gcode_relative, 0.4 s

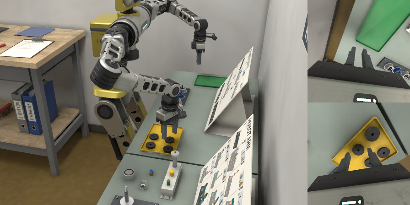R 288 -329 43, 0 0 -100, -55 -84 0, 52. L 340 331 102, 0 -1 -100, 21 -98 1, 20. Base. Camera 476 -1458 821, -19 85 -48, 98 21 -1

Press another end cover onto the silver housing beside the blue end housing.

T1 G91 G1 X1.6 Y0.8 Z-19.6 A-0.3 B-0.4 C0.5 S51.7
